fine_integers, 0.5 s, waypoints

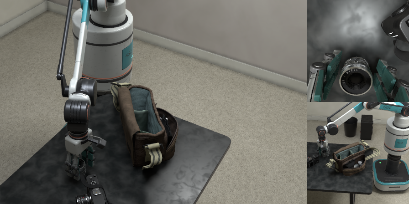R 306 -789 40, 0 0 -100, -18 -98 0, 66. Camera 889 -1733 1204, -26 74 -62, 93 37 5
30620,-78867,4041,-31264,2797,69,6570

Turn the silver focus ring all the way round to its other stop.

30646,-78824,3743,-31316,2734,-20,3969
